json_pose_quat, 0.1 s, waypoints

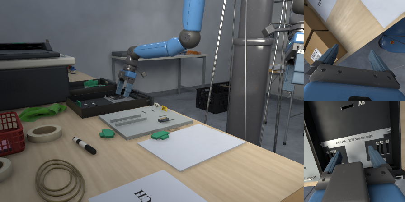R 163 -577 52, 34 -13 -93, -42 -91 -2, 84. L 386 199 224, 37 -2 -93, -91 -21 -36, 94. Base. Camera 1111 216 349, -81 -52 -27, -54 84 -1
{"right": {"position": [0.163, -0.577, 0.052], "rotation": [0.028, 0.959, -0.214, 0.182], "gripper": 0.084}, "left": {"position": [0.386, 0.199, 0.224], "rotation": [0.113, -0.764, 0.617, -0.153], "gripper": 0.094}, "base": [0.000, 0.000, 0.000]}

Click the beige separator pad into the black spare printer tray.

{"right": {"position": [0.177, -0.544, 0.072], "rotation": [-0.007, 0.953, -0.265, 0.145], "gripper": 0.058}, "left": {"position": [0.387, 0.200, 0.224]}}
